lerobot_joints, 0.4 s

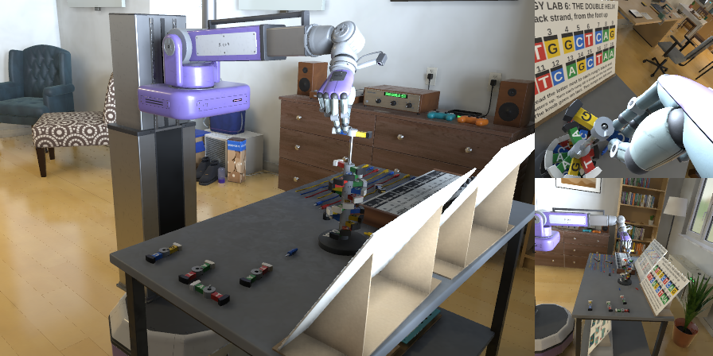R joints 2 95 114 -35 -78 77, 707 -126 298, 11 1 -99, 26 -97 2, 8, tips 15 35 122, 23 58 122, 6 58 123, -8 29 64, -17 31 57. Torso joints 707. Base. Camera 1260 -1090 525, -60 74 -31, 77 63 3
{"j1.pos": 2.4, "j2.pos": 94.6, "j3.pos": 113.6, "j4.pos": -35.3, "j5.pos": -78.3, "j6.pos": 77.0, "grip.pos": 9, "thumb_x.pos": 14.9, "thumb_y.pos": 35.2, "thumb_z.pos": 122.2, "index_x.pos": 23.2, "index_y.pos": 58.2, "index_z.pos": 121.9, "middle_x.pos": 5.9, "middle_y.pos": 58.0, "middle_z.pos": 122.7, "ring_x.pos": -7.6, "ring_y.pos": 28.6, "ring_z.pos": 64.1, "little_x.pos": -17.1, "little_y.pos": 30.7, "little_z.pos": 56.7, "t1.pos": 706.5, "forward.pos": 0.0, "left.pos": 0.0, "turn_left.pos": 0.0}

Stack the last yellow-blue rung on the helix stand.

{"j1.pos": 2.3, "j2.pos": 89.5, "j3.pos": 111.3, "j4.pos": -36.0, "j5.pos": -74.2, "j6.pos": 80.1, "grip.pos": 0, "thumb_x.pos": 17.7, "thumb_y.pos": 53.4, "thumb_z.pos": 115.1, "index_x.pos": 21.8, "index_y.pos": 49.0, "index_z.pos": 118.9, "middle_x.pos": 5.3, "middle_y.pos": 48.5, "middle_z.pos": 118.1, "ring_x.pos": -8.0, "ring_y.pos": 28.6, "ring_z.pos": 63.3, "little_x.pos": -16.5, "little_y.pos": 30.9, "little_z.pos": 57.5, "t1.pos": 706.5, "forward.pos": 0.0, "left.pos": 0.2, "turn_left.pos": 0.0}
